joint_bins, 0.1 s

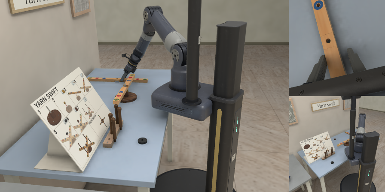R joints 27 70 66 51 36 89, 651 -191 20, 48 26 -84, 42 -91 -5, 47. Torso joints 578. Base. Camera -588 1196 670, 56 -73 -39, -80 -59 -4

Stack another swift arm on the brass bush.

128 128 128 128 126 127 26 128 128 128 128
